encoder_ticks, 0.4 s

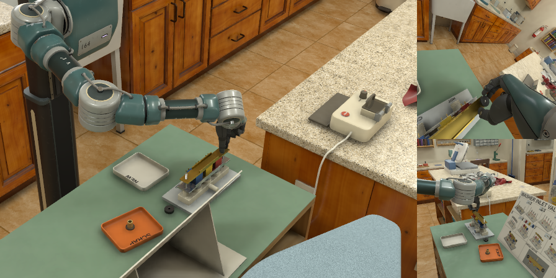R joints 78 18 -87 68 115 -73 -73, 541 68 964, -1 0 -100, -46 89 0, 29, tips 15 25 124, 24 69 125, 6 69 125, -10 40 66, -21 39 59. Torso joints 753. Base. Camera 1312 -1154 2045, -45 67 -59, 81 59 5
2940,2250,1062,2827,3359,1217,1213,29,15,25,124,24,69,125,6,69,125,-10,40,66,-21,39,59,753,0,0,2048

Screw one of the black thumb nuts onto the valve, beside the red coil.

2975,2018,1009,2490,3350,846,612,27,15,27,124,24,66,125,6,66,125,-10,40,66,-21,39,59,752,0,0,2048
